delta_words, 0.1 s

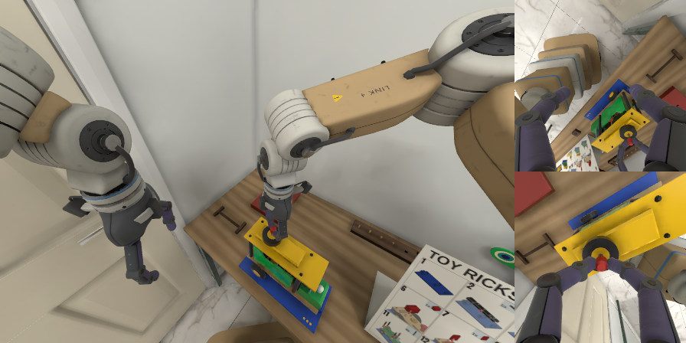R 43 412 243, 0 100 -1, 37 -1 -93, 10, tips 0 -12 145, 0 15 146. L -179 322 150, 0 100 0, -4 0 100, 76, tips 0 46 146, 0 -46 147. Base. Head -7 41. Camera 1416, 0 66 75, 100 0 0

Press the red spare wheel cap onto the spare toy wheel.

R down 3 tipaway 0 close 10t500508497i500489496 L right 0 tipaway 0 open 1i500500500 E500500
